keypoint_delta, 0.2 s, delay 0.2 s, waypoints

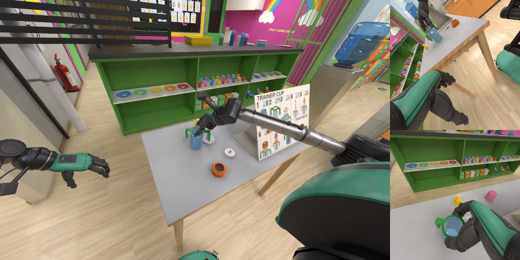R 39 381 452, -50 87 1, 21 11 97, 53, tips 15 12 124, 24 82 125, 7 77 125, -10 43 56, -22 42 51. L -361 481 251, 0 100 0, -88 0 -47, 88, tips 15 5 125, 21 -98 125, 4 -98 126, -12 -99 122, -27 -97 106. Base. Head -27 33. Camera 488, 4 65 76, 100 -6 0

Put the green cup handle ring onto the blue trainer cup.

R503502499497497517492494487t502520498i498485498m500495499r500500500l501499501 L500499500504501502496501497t500500500i500500500m500500500r500500500l500500500 B500500500 E500500
